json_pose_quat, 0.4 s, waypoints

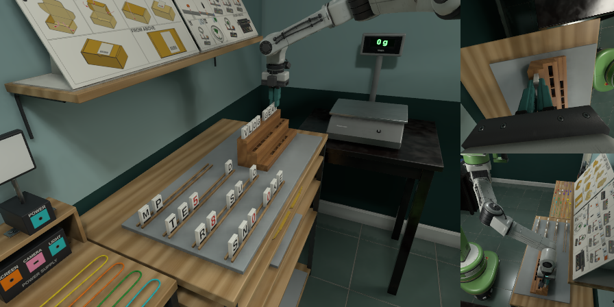R 766 -480 143, 0 0 -100, -99 12 0, 9. Base. Camera 511 656 520, 33 -83 -46, -94 -35 -4
{"arm": {"position": [0.766, -0.480, 0.143], "rotation": [0.000, -0.662, 0.749, -0.002], "gripper": 0.009}, "base": [0.000, 0.000, 0.000]}

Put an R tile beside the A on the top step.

{"arm": {"position": [0.766, -0.481, 0.142], "gripper": 0.024}}
